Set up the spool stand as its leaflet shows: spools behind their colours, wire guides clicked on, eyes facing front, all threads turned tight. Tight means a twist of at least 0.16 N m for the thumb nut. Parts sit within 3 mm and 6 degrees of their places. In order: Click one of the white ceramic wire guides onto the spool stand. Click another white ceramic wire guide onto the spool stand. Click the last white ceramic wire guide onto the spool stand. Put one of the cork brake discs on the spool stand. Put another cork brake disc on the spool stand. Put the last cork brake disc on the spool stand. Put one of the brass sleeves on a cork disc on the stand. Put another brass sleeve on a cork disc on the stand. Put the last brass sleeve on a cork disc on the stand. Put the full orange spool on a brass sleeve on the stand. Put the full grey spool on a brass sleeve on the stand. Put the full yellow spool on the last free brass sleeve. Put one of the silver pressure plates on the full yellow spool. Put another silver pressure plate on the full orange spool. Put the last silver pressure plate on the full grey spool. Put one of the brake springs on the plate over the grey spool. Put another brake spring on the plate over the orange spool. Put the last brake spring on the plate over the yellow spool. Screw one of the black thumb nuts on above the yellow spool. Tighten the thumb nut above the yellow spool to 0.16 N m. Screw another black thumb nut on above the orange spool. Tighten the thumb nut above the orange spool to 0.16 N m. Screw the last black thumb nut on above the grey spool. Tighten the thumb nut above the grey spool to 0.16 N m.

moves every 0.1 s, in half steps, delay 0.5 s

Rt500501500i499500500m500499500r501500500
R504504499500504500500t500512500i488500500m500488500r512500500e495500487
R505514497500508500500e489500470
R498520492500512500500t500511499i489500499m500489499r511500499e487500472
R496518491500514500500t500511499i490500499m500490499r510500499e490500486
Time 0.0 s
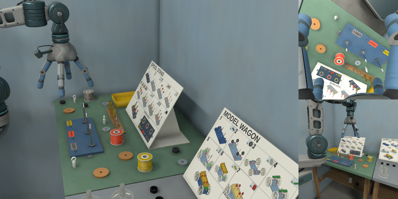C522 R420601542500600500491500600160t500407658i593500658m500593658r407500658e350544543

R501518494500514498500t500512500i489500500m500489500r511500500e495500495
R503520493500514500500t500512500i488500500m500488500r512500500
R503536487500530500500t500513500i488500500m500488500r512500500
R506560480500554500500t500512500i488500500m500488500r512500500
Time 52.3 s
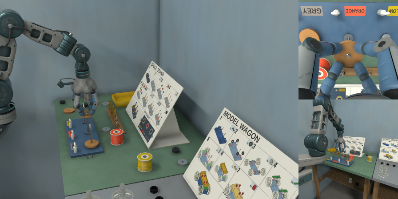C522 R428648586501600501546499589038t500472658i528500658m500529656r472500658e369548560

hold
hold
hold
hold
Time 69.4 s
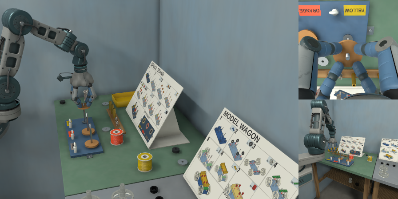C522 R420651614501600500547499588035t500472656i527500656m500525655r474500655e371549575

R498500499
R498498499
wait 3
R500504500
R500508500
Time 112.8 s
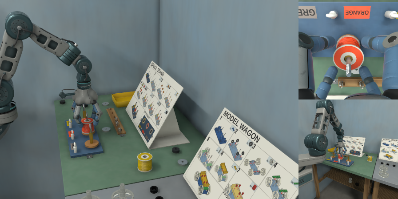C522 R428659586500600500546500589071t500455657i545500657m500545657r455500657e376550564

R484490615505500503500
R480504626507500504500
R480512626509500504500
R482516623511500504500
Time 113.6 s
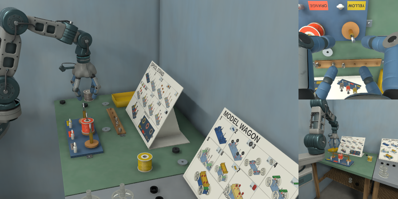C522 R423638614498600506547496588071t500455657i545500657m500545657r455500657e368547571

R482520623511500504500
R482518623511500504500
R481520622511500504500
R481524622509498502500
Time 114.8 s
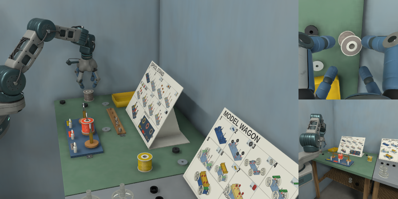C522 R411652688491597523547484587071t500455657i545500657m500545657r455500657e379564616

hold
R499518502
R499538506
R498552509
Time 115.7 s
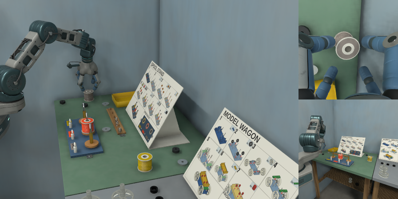C522 R411658691491597524547483586071t500455657i545500657m500545657r455500657e380568621

hold
Rt500506500i494500500m500494500r505500500
Rt500512500i488500500m500488500r511500500
Rt500512500i488500500m500488500r511500500
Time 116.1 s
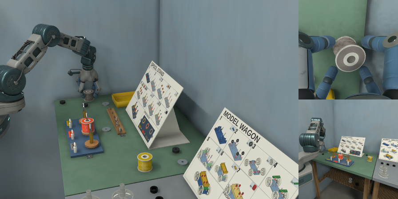C522 R411668692491597524547483587071t500455657i545500657m500545657r455500657e382572624

Rt500512500i488500500m500488500r512500500
Rt500501500i499500500m500499500r504500500
Rt500502498i495500498m500495497r504500498
Rt500506497i490500496m500489495r508500496
Rt500508497i487500495m500487495r511500496
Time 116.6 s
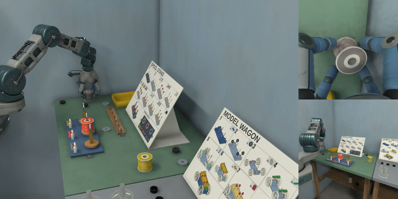C522 R411669692491597524547483587060t500461657i540500657m500540658r460500657e382573624

Ri489500496
Ri491500497m500490497
hold
hold
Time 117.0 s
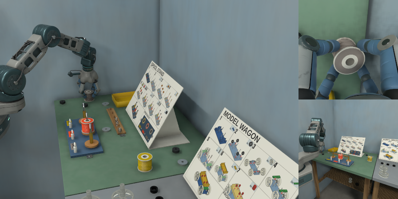C522 R411669692491597524547483587050t500466657i535500658m500535658r466500657e382573624

R501500498
R505500485
R508500473
R507500478
R502500491
hold
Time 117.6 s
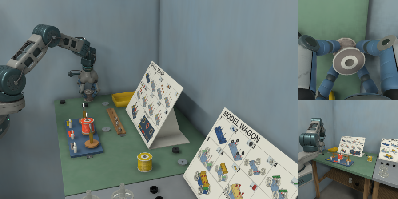C522 R411669692491597524547483587048t500467657i533500657m500533657r466500657e382573624

hold
Rt500505498i493499498m500493498r508499497
Rt500502499i498500499m500497499r503500499
Rt500499500i501500500m500501500r499500500
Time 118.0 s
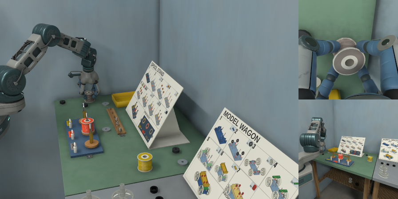C522 R412669688491597524547483586047t500467657i533500657m500533657r466500657e383571621

Rt500497500i503500500m500503500r497500500
Rt500495500i505500500m500505500r495500500
Rt500487500i513500500m500513500r488500500
Rt500489500r490500500
Ri507500500m500507500
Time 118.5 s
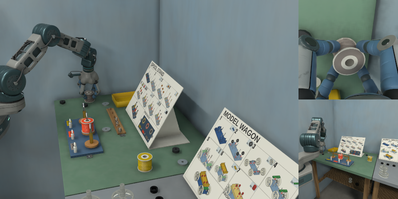C522 R412669688491597524547483587048t500467657i533500657m500534657r466500657e383571621

hold
hold
hold
hold
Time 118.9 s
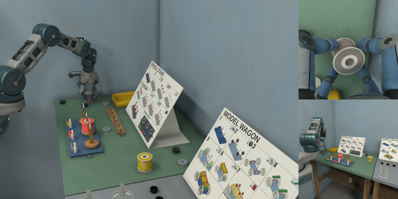C522 R412669688491597524547483587062t500460657i540500657m500540657r460500657e383571621

hold
R498498500491500496500
R499498502482500494500
R497500507478500493500
R499502504477500491500
R499500502477500491500
R497498505479500491500
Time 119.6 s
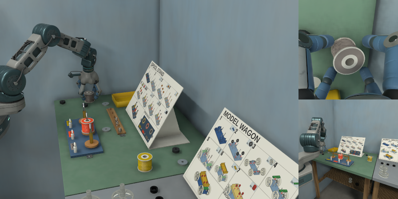C522 R412669688491597524547483586076t500453657i547500657m500547657r453500657e383571621

R499498502486500495500
hold
R501500498
R500500502500500498500
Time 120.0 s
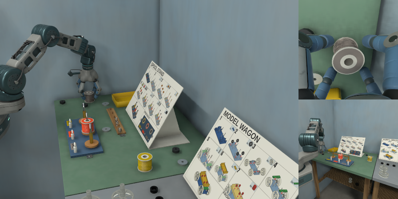C522 R412669689496599510547493588076t500453657i547500657m500547657r453500657e379573628

R499500502
hold
Rt500505500i495500500m500495500r505500500
Rt500511500i488500500m500489500r511500500
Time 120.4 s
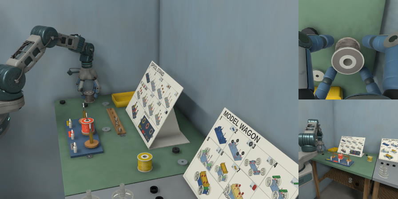C522 R412669689499600500546500589076t500453657i547500657m500547657r453500657e377575632

Rt500511500m500489500r511500500
Rt500511500i488500500m500489500r511500500
Rt500501500i498500500m500498500r502500500
Rt500504499i492500498m500492498r508500498
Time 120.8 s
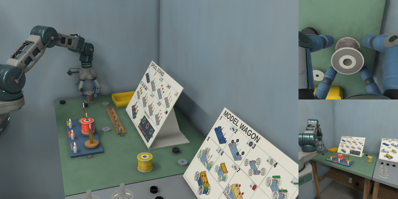C522 R412669689500600500546500589076t500453657i547500657m500547657r453500657e376575633

Rt500508497i486500495m500487495r514500495
Rt500511496i482500493m500483493r518500493
R500494498m500484494
R502472489
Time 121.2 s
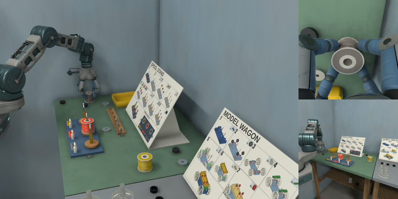C522 R412669689500600500547500589052t500465657i535500657m500536657r464500657e376575633

R504446474
R512428440e502452438
R519424407
R522428386
R521434380
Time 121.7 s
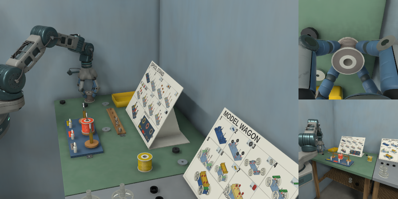C522 R412668688500600500546500589046t500467656i532500657m500532656r467500657e376575633

R520440378
R523446373
R523450371
R523454371
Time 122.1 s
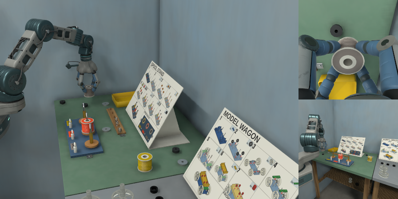C522 R415654674501600500547499588046t500467656i532500657m500532656r467500657e376566621

R525460371
R526466368
R524474367
R524480365
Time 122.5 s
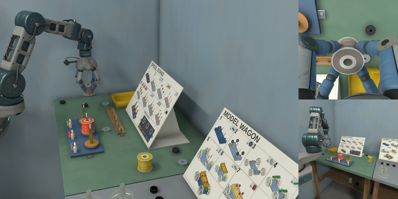C522 R420642648501600501547499589046t500467656i532500657m500532656r467500657e374554600

R526486364
R526490364
R524496367
R524500367
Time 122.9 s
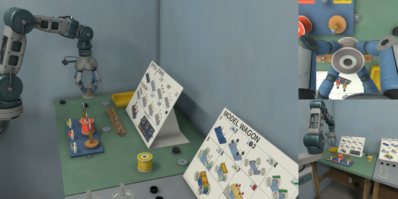C522 R425634621501600501546499589046t500467656i532500657m500532656r467500657e370549581

R526506366
R523514373
R517522399
R513528431
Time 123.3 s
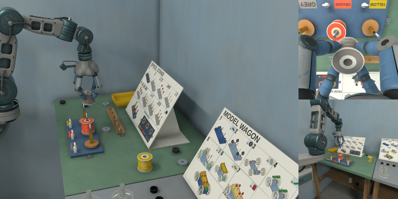C522 R430632592500600500546499589046t500467656i532500657m500532656r467500657e367546565

R507520468
hold
R500498500
hold
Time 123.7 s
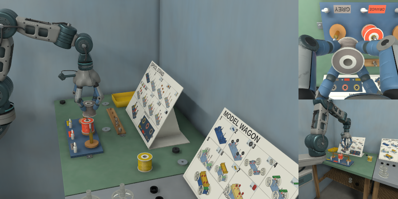C522 R435634565500600500546500589046t500467656i532500657m500532656r467500657e367547554

R500500500
R498512500
R498526500
R500538500
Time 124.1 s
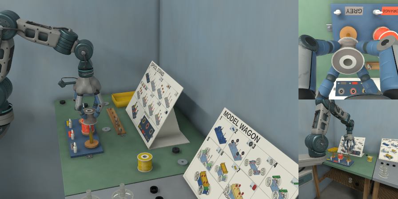C522 R436638559500600500546500589046t500467656i532500657m500532656r467500657e369547551

R500542500
R498538500
R498528500
R500516500
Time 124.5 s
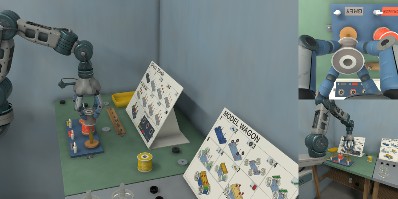C522 R436639559500600500546500589046t500467656i532500657m500532656r467500657e369548551

hold
hold
hold
hold
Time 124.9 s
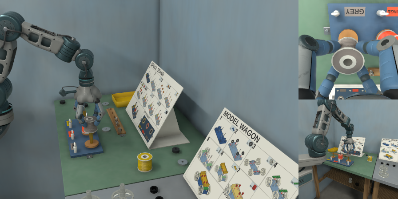C522 R436648559500600500546500589046t500467656i532500657m500532656r467500657e372549551

hold
R500502500
R500508500
R498510500
R498510500
R500506500
hold
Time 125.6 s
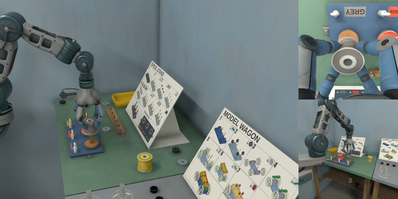C522 R436649559500600500547500589046t500467656i532500657m500532656r467500657e373549551

hold
hold
R500522500
R500546500
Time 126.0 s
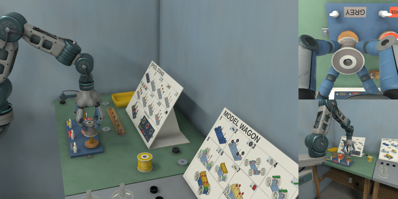C522 R436652559500600500546500589046t500467656i532500657m500532656r467500657e374549551

R500554500
R500542500
R498524500
hold
hold
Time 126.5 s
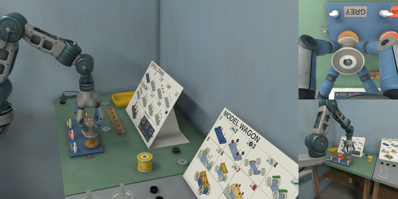C522 R436653559500600500547500589046t500467656i532500657m500532656r467500657e375550551

Rt500507498i487500495m500489496r513500495
Rt500502500i496500499m500496499r504500499
Rt500499500i501500500m500501500r499500500
Rt500497500i503500500m500503500r497500500
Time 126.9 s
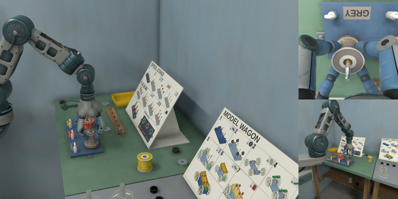C522 R436663559500600500547500589046t500467656i532500657m500532656r467500657e380552552

Rt500495500i505500500m500505500r495500500
Rt500487500i514500500m500513500r488500500
Rt500490501i512500501m500511501
Ri508500500
Ri503500500
Rt500499500
hold
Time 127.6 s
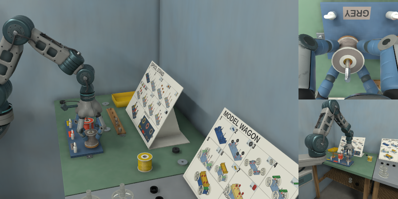C522 R436663559500600500546500589053t500464656i535500657m500536656r464500657e380552552

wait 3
R500494500
R500466500
R500434500
R498406500
R499398502500498500500
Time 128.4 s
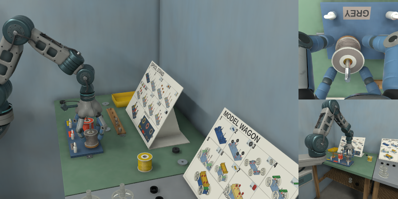C522 R436663559500600500546500589074t500453657i547500657m500546657r453500657e380552552

R496422509500496502500
R495458512500496502500
R496486509500496502500
R499496504
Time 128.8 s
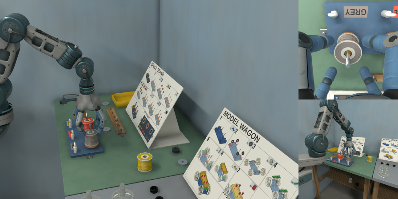C522 R436653559501600500546500589074t500453657i547500657m500546657r453500657e376550552

hold
hold
B497500495
B487500483
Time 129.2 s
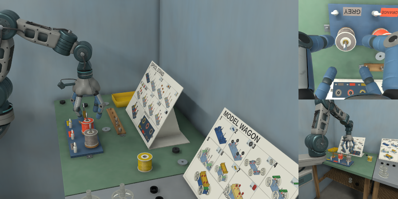C522 R435639560501600500544500590074t500453657i547500657m500546657r453500657e369547551

B475501465
R495496495 B464502449
B458502440
B456502440
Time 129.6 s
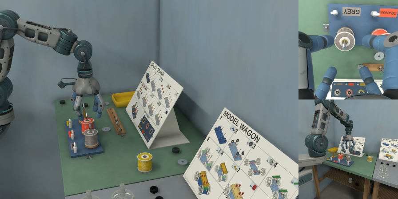C522 R435639561500600500544500590074t500453657i547500657m500546657r453500657e369547552

B459502443
B466502453
B478501470
B491500489
